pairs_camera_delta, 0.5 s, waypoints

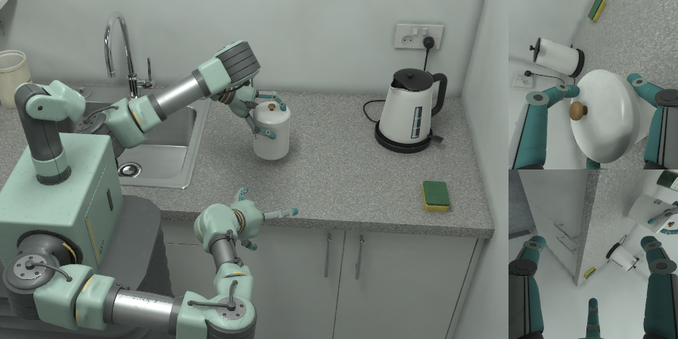R 22 116 1565, 44 -2 90, 30 -94 -17, 142, tips 0 -83 146, 72 42 147, -71 41 147. L 65 -156 1837, 86 35 36, -22 90 -37, 93, tips 0 63 146, 26 -17 144, -60 -35 146. Camera 2174, -2 -75 -66

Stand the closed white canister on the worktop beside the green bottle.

R: position x=+0 y=+0 z=+0 rotation rx=+0.2 ry=-0.1 rz=+0.3 thumb thumb_x=+0 thumb_y=-1 thumb_z=+0 index index_x=+0 index_y=+0 index_z=+0 middle middle_x=+0 middle_y=+0 middle_z=+0 | L: position x=-58 y=-71 z=+92 rotation rx=-0.5 ry=-8.2 rz=-7.1 grip=-15 thumb thumb_x=+0 thumb_y=-14 thumb_z=+0 index index_x=-1 index_y=+3 index_z=+0 middle middle_x=+15 middle_y=+15 middle_z=+1
